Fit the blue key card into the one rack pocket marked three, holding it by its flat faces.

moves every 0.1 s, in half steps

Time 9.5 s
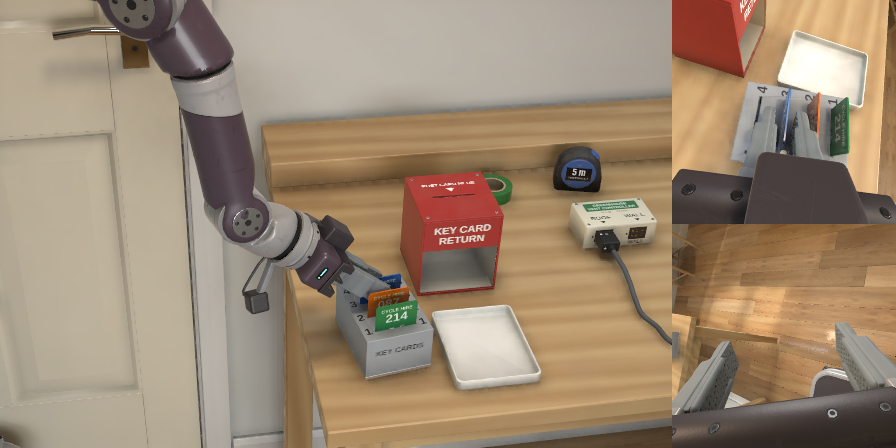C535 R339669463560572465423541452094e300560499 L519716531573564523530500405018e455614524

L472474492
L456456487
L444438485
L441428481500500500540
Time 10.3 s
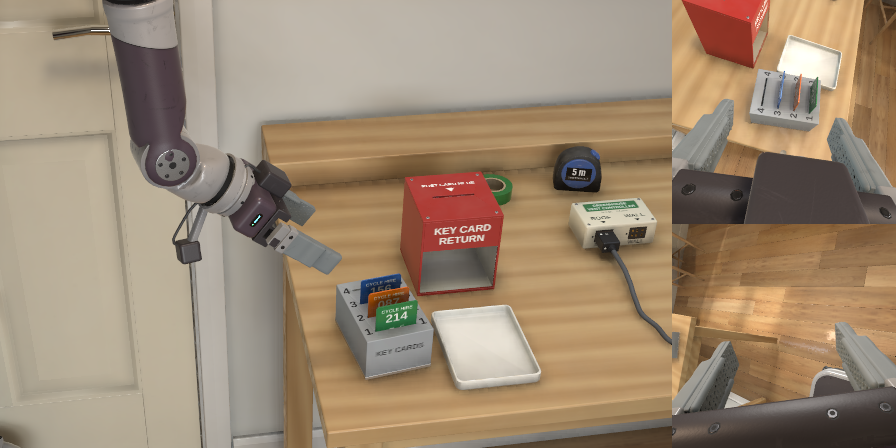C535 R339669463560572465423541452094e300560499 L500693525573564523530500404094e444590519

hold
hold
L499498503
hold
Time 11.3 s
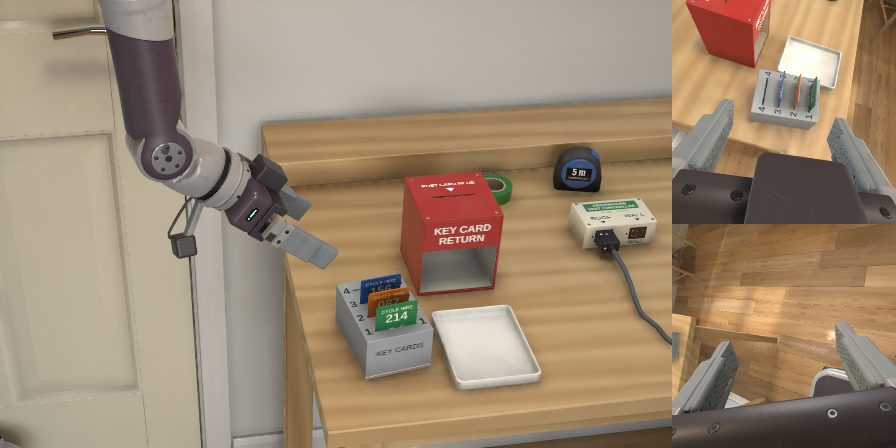C535 R339669463560572465423541452094e300560499 L500692525573565523530501405094e443588518

done
